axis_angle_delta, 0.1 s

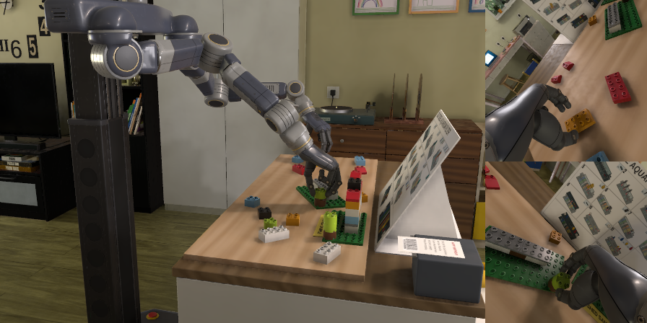R 569 -30 61, -2 5 -100, 97 24 -1, 24, tips 14 25 124, 23 65 125, 7 62 125, -10 42 56, -22 42 51. L 493 429 70, 0 0 -100, -87 49 0, 42, tips 15 -18 124, 24 -75 125, 7 -76 125, -10 -40 66, -21 -39 60. Base. Camera 716 -1287 456, -27 93 -24, 96 28 -1

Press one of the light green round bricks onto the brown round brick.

right position: -0.1 0.1 -0.8; rotation: -0.31 0.84 0.45 0.2; gripper: 0.5; thumb: 0.5 4.1 -1.8; index: -0.3 -1.9 -0.7; middle: -0.2 -2.1 -1.0; ring: 0.0 0.0 0.0; little: 0.1 -0.1 0.1
left position: 0.0 0.0 0.0; gripper: 4.3; thumb: 0.0 0.0 0.0; index: 0.0 -0.1 0.0; middle: 0.0 0.0 0.0; ring: 0.0 0.0 0.0; little: 0.0 -0.1 0.0
base: 0.0 0.0 0.0
